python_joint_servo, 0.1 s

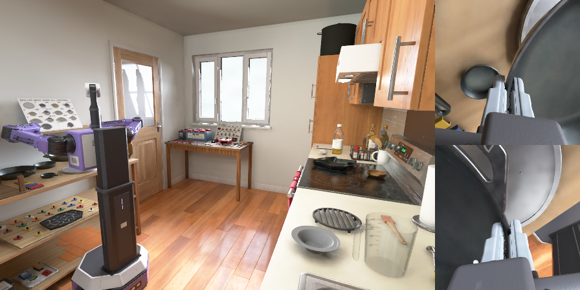R joints 121 60 71 131 -53 -83 122, 408 -138 165, 15 24 -96, -48 -83 -28, 9. L joints 108 32 74 78 -26 -100 42, 555 114 165, -15 -26 -95, -48 -83 30, 9. Torso joints 707. Base. Camera -1497 907 574, 52 -83 -19, -85 -53 0
right.servo_j([2.106, 1.054, 1.234, 2.284, -0.924, -1.451, 2.136])
right.gripper.move(0.009)
left.servo_j([1.885, 0.564, 1.284, 1.361, -0.452, -1.745, 0.737])
left.gripper.move(0.009)
torso.move(0.707)
base.move(0.000, 0.000, 0.000)

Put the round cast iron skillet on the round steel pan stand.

right.servo_j([2.024, 1.203, 1.200, 2.315, -1.018, -1.463, 2.038])
right.gripper.move(0.000)
left.servo_j([1.812, 0.459, 1.294, 1.323, -0.539, -1.656, 0.747])
left.gripper.move(0.000)
torso.move(0.708)
base.move(0.000, 0.000, 0.001)
